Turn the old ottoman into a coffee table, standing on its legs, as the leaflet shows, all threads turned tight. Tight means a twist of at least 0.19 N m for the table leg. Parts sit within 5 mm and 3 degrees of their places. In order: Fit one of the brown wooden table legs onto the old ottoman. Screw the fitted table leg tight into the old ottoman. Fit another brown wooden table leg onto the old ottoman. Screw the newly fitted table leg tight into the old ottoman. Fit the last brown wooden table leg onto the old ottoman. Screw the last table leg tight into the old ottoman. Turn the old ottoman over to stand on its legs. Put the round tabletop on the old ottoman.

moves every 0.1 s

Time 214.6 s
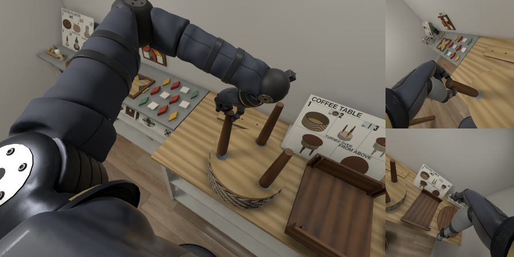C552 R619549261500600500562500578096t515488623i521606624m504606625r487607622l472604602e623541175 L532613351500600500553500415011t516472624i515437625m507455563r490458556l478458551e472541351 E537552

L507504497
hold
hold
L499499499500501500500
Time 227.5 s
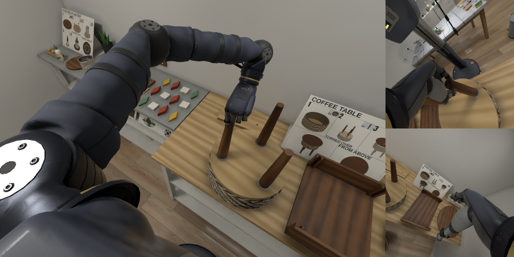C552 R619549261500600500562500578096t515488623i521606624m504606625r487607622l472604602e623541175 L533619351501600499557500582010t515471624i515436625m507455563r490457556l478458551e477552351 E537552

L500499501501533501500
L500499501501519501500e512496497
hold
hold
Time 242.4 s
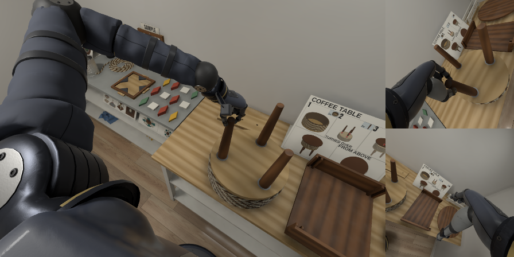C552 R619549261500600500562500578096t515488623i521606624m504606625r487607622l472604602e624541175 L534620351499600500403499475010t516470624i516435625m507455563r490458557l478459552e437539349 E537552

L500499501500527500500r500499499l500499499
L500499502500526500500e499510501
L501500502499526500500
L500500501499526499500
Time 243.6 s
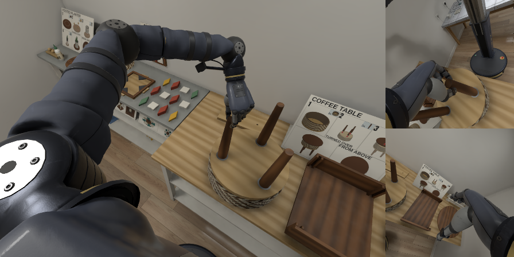C552 R619549261500600500562500578096t515488623i521606624m504606625r487607622l472604602e623541175 L533619351501600501487499599010t516470624i516435625m507455563r490457556l478458551e459553353 E537552

L500499500500552501500
L500500500500552501500e544498495
L500500500500550501500
L500499500500543501500
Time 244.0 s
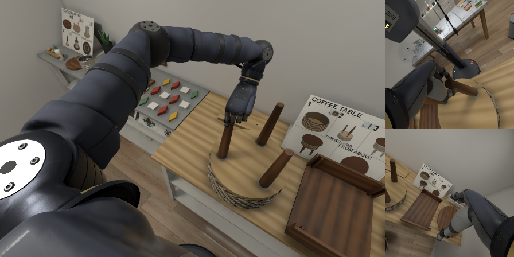C552 R619549261500600500562500578096t515488623i521606624m504606625r487607622l472604602e623541175 L533619351501600500557500582010t516470624i516435625m507455563r490457556l478458551e476553351 E537552

L500499500500534501500e521496495
L500499500500519501500
hold
L500499500501501500500
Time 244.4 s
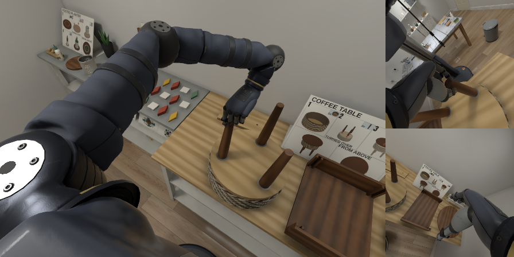C552 R619549261500600500562500578096t515488623i521606624m504606625r487607622l472604602e623541175 L534620351500600499575500567010t516470624i516435625m507455563r490457556l478458551e482552349 E537552

hold
hold
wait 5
L500498501500498500500t502483494i502518494
L500498501500496500500t501500500i500501500
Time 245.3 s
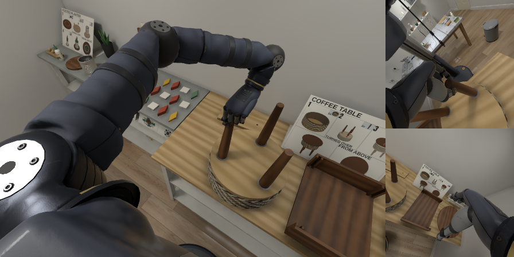C552 R619549261500600500562500578096t515488623i521606624m504606625r487607622l472604602e623541175 L534620351500600500574500567010t515470624i516435625m507455563r490457556l478458551e482552349 E537552

L500499500500492500500t500502500i500499500
L500499500500485500500t500503500i500498500
L499500500500471500500t500503500i500497500e483501505
L499500500500457499500t500503500
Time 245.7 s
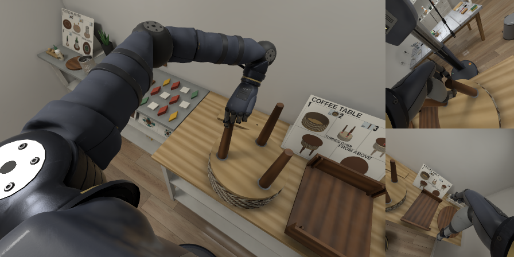C552 R619549261500600500562500578096t515488623i521606624m504606625r487607622l472604602e623541175 L533619351500600500548500588015t515474624i516431625m507455563r490457556l478458551e478552350 E537552

L499500500500450499500i500498500e463501507
L499500500500449500500t500503500i499500500m500501505r500502503l500501501
L499500500500449500500m500502507r500502506l501502505
Re500501500 L499500499500449499500m500502507r500502506l500502504e452497501
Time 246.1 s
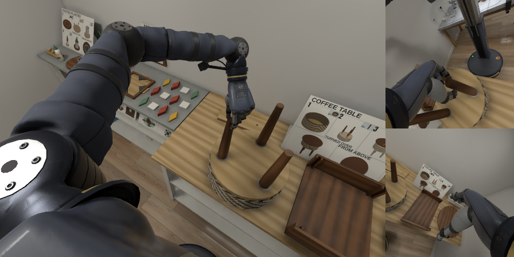C552 R619550261500600500562500578096t515488623i521606624m504606625r487607622l472604602e623541174 L534620351499600501474499597018t515477624i515430626m507457568r490459560l478460554e462554353 E537552

L499500499500449499500m500500505r500500503
L499500499499449499500r500500502l500500502e455492495
L500500499500450499500r500500502
L500500500500451499500m499500502
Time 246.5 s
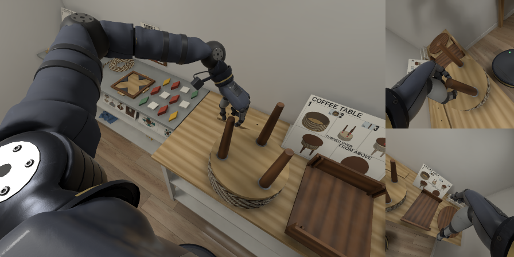C552 R619549261500600500562500578096t515488623i521606624m504606625r487607622l472604602e623541175 L534619351499600501421499561018t515477624i515430626m507457572r490460563l478460556e443549351 E537552

L500499499500459499500r500500502l500500502e477479493
L500500499500468499500r500500502
L500500499500472500500m500499501r500500502
L500500499500472500500l501500501
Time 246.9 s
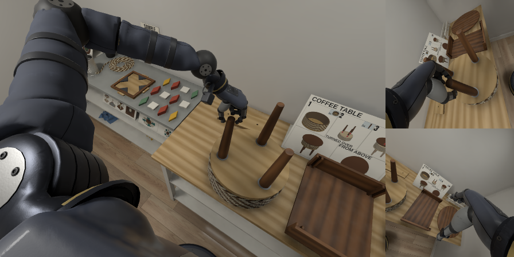C552 R619549261500600500562500578096t515488623i521606624m504606625r487607622l472604602e623541175 L533619351499600500401499512018t515477624i515430626m506457573r490460565l478460558e437541349 E537552

L500500499500473500500e496493498
L500500499500473500500e493511500
L500500500500473500500l500501501e492521501
L500500501500470500500e498524502
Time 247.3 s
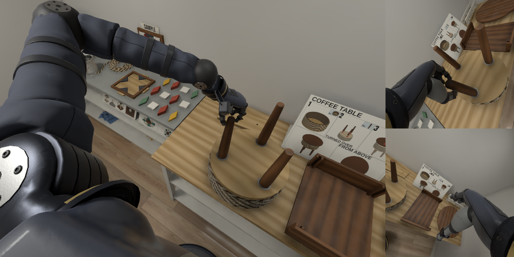C552 R619549261500600500562500578096t515488623i521606624m504606625r487607622l472604602e624541175 L534619351499600500405499467018t515477624i515430626m506456574r490460566l479461559e435543349 E537552

L500500501500462500500
L501499501501456500500
L502499500501453500500
L501500499500450500500e542506508
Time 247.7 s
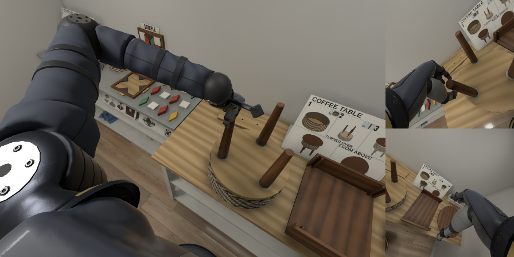C552 R619549261500600500562500578096t515488623i521606624m504606625r487607622l472604602e624541175 L534619351500600499445500417018t515477624i515430626m506456574r490460566l478461559e442549351 E537552

L501501500500449500500
L500500501500449501500e551504504
L500501500500449501500
L500500499500450501500e546506499
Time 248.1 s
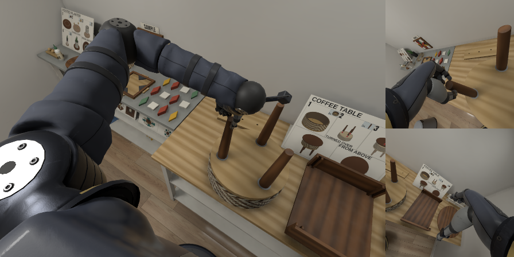C552 R619549261500600500562500578096t515488623i521606624m504606625r487607622l472604602e623541175 L534619351501600500517499402019t515477624i515430626m506456574r490460566l478461559e461552353 E537552

Re500500501 L500501498500458502500e540494497
L500500499500468502500e531484496
L500499500500482501500
hold
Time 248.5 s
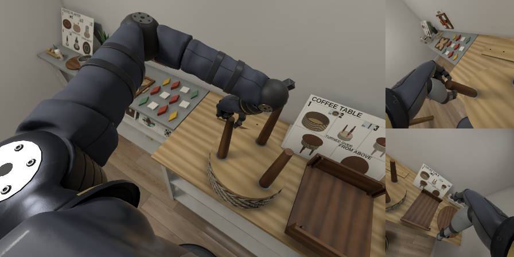C552 R619549261500600500562500578096t515488623i521606624m504606625r487607622l472604602e623541175 L533619351500600500554500416019t515477624i515430626m506456574r490460566l478461559e473549351 E537552

hold
hold
hold
hold
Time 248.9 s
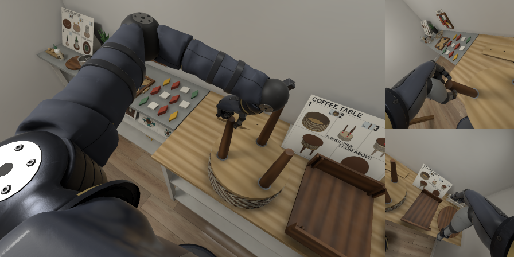C552 R619549261500600500562500578096t515488623i521606624m504606625r487607622l472604602e624541175 L534619351500600500553500416019t515477624i515430626m506456574r490460566l478461559e474549351 E537552

L500501499
L500501499
hold
hold
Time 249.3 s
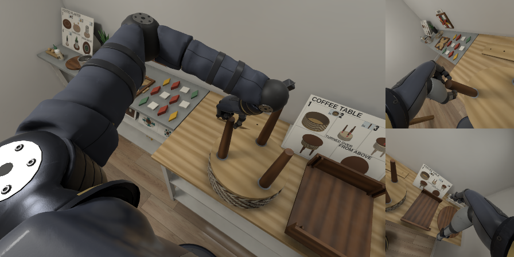C552 R619549261500600500562500578096t515488623i521606624m504606625r487607622l472604602e623541175 L534619351500600500553500415019t515477624i515430626m506456574r490460566l478461559e474549351 E537552

L499500500500501500500t500496500i500505500
L499500500500502500500t500489500i500512500
L500500500500504500500t500489500i500511500
L500500500500506500500t499500500i500502499
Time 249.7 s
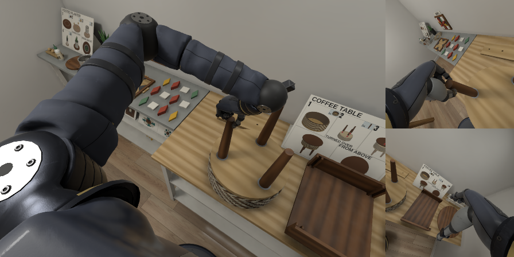C552 R619549261500600500562500578096t515488623i521606624m504606625r487607622l472604602e623541175 L534619351500600500550500413012t515473625i515435627m506456574r490460566l478461559e473549351 E537552

L500501500500508500500t501488496i502514495m500500499r500500499l501500499e497494500
L499501500500512500500t503475491i505526489m500500497r500500497l501500497
L500500501500527500500t504466486i507534484
L500500501500542500500m500500497r500500497
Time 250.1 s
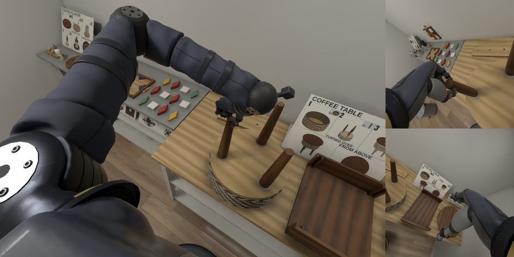C552 R619548261500600500562500578096t515488623i521606624m504606625r487607622l472604602e623541175 L533619351499600500521500402010t516472624i516437625m506456571r490460563l479461557e469546352 E537552

L500500500500550500500t503465486i505534484m500500497r500500497l501499497e457491502
L500500500500551500500t503466485m500500497
L500500500499551499500m500500497r500500497e451494496
L499500500499551499500m500500497r500500497l500500498
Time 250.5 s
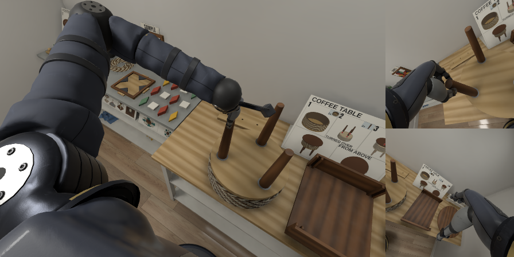C552 R619549261500600500562500578096t515488623i521606624m504606625r487607622l472604602e624541175 L534619351499600500448499415010t516472624i516436626m506456568r490460560l479460554e450544352 E537552

L500500500500551500500
L500500500500549500500t502467486i506534483m500500497r500499497l500500498e472488492
L499500500499541499500
L499500500499532499500m500500497l500499499
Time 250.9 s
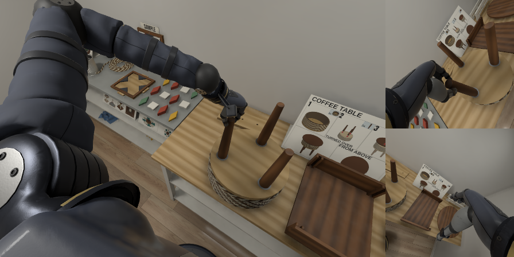C552 R619549261500600500562500578096t515488623i521606624m504606625r487607622l472604602e624541175 L534619351499600501408500460010t516471624i515436626m506456565r490459557l479460552e437540349 E537552

L499500500499527500500
L499500501499526500500m500499498r499499499
L499500501500526500500e500505501
L499500501500526500500r500498499l500499499
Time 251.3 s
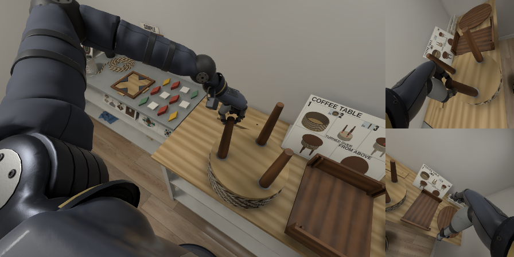C552 R619549261500600500562500578096t515488623i521606624m504606625r487607622l472604602e623541175 L533619351500600501400500503010t517471624i515436626m506455562r490458556l478459551e436539349 E537552

L499500501499526501500
L499500501499529501500
L499500501499535500500
L499500501499541500500
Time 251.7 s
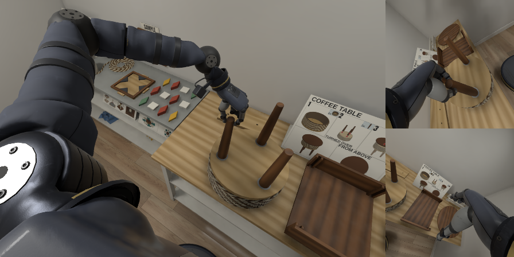C552 R619549261500600500562500578096t515488623i521606624m504606625r487607622l472604602e623541175 L533620351500600501409500542010t517471624i515436626m506455562r490457556l478458551e439547351 E537552

L499500501499546501500e531514507
L499500501499549501500
L499500501499551501500t500467486i507535483r499500500e546508505
L499500501500552501500
